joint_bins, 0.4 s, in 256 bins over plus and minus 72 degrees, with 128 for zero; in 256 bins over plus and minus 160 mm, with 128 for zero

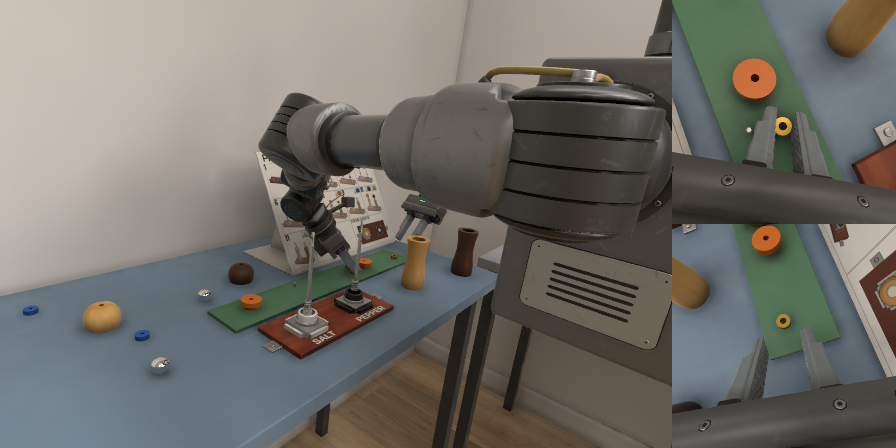R joints 100 53 -125 90 -32 34 -127, 556 -306 61, 5 64 -77, 100 -9 0, 33. L joints 89 -6 -123 51 -31 51 -131, 559 -101 24, -35 -55 -76, -84 54 0, 16. Torso joints 729. Camera -19 605 392, 65 -71 -28, -72 -69 9

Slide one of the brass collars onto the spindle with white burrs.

128 128 128 128 128 128 128 77 138 138 134 146 124 125 131 23 128
